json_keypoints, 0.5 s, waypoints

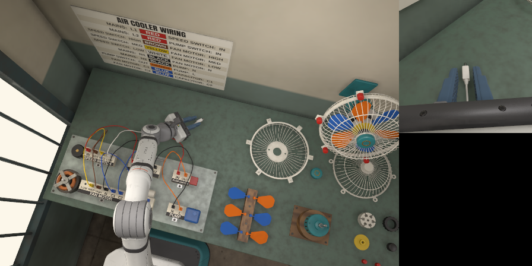R 738 -8 32, 58 -61 -53, -73 -69 -1, 22. Base. Camera 362 -116 1255, 26 6 -96, 24 -97 0
{"arm": {"points": [667.5, 65.6, 95.5, 752.7, 6.4, 31.8, 722.4, -22.2, 31.5]}, "base": [0.0, 0.0, 0.000]}

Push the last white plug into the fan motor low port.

{"arm": {"points": [676.1, 57.3, 78.0, 761.4, -2.0, 14.5, 731.1, -30.6, 14.1]}, "base": [0.1, 0.0, 0.000]}
